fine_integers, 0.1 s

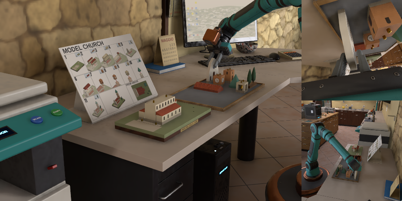R 473 -544 93, 39 59 -71, -83 55 0, 28. Camera 693 1395 535, 4 -95 -31, -100 -4 -1
47253,-54443,9340,-11414,21223,4698,2790

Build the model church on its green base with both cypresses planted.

47197,-54379,9304,-11397,21200,4717,2090
